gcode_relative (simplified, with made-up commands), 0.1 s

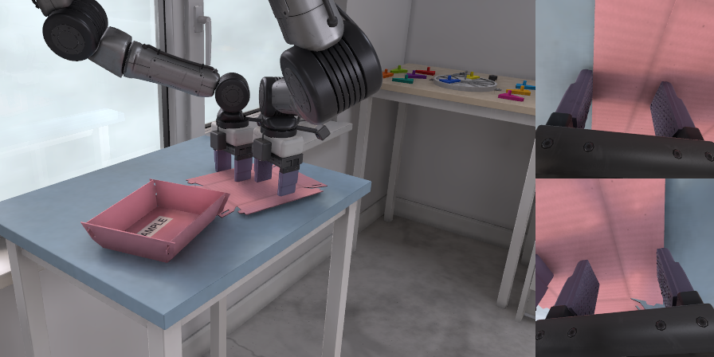R 367 -141 37, 1 5 -100, -27 -96 -5, 64. L 406 0 13, -1 -3 -100, -27 -96 3, 64. Camera -434 -693 436, 76 54 -38, 59 -81 3

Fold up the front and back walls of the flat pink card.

T1 G91 G1 X-0.6 Y-3.1 Z-7.2 A-0.3 B0.0 C0.1 S64.0
T2 G91 G1 X0.0 Y0.2 Z0.0 A0.0 B0.0 C0.0 S64.0
